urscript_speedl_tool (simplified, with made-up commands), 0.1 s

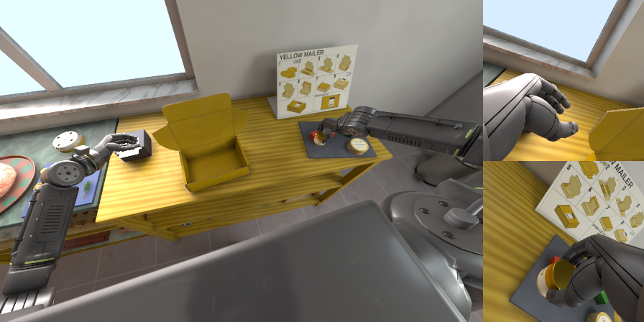R 333 512 439, 1 100 0, -2 0 100, 41, tips 13 13 104, 18 66 105, 3 67 105, -10 61 102, -23 62 92. L -373 444 354, 75 47 46, 52 0 -85, 22, tips 13 -22 105, 18 -57 105, 3 -57 105, -11 -57 102, -23 -59 92. Base. Head -17 58. Camera 632, 0 85 53, 100 0 0

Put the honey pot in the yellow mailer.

right: speedl(in_tool([0.157, -0.015, -0.002, 0.00, -0.01, -0.72]), a=5)
right: rq_move(171)
right: set_thumb([0.000, 0.000, 0.000])
right: set_index([0.000, 0.000, 0.000])
right: set_middle([0.000, 0.000, 0.000])
right: set_ring([0.000, 0.000, 0.000])
right: set_little([0.000, 0.000, 0.000])
left: speedl(in_tool([0.000, 0.000, 0.000, 0.00, 0.00, 0.00]), a=5)
left: rq_move(185)
left: set_thumb([0.000, 0.000, 0.000])
left: set_index([0.000, 0.000, 0.000])
left: set_middle([0.000, 0.000, 0.000])
left: set_ring([0.000, 0.000, 0.000])
left: set_little([0.000, 0.000, 0.000])
set_base([0.000, 0.000, 0.00])
set_head([0.00, 0.00])
